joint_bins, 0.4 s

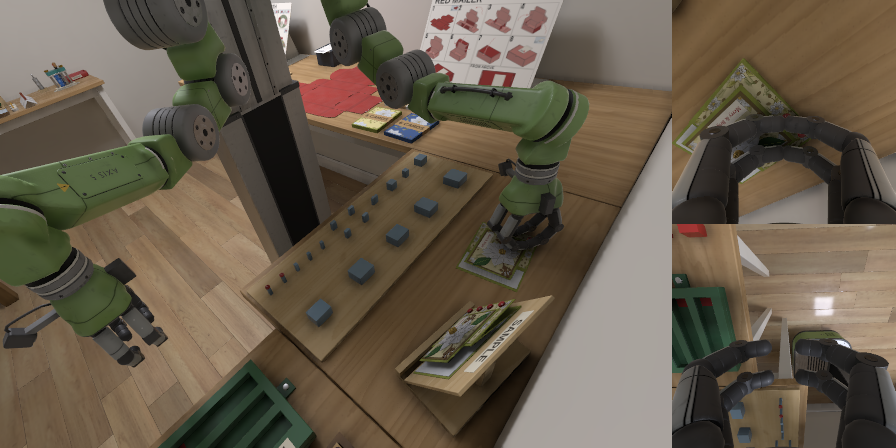R joints 56 -27 96 41 123 146 -115, 299 -516 910, 0 4 -100, -100 -1 0, 22, tips 18 -19 131, 18 19 130, -18 19 131, -18 -19 130. L joints -13 24 31 43 40 -116 -75, 617 69 805, 6 -4 -100, 60 80 0, 0, tips 19 6 129, 18 -5 129, -18 -6 131, -18 6 131. Torso joints 681. Base. Camera 731 -429 1312, -60 43 -67, 70 69 -18

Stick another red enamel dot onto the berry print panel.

128 128 128 128 128 128 128 44 128 128 128 128 128 128 128 128 128 128 128 128 128 128 131 128 130 124 130 1 128 128 128 128 128 128 128 128 128 128 128 128 128 128 128 128
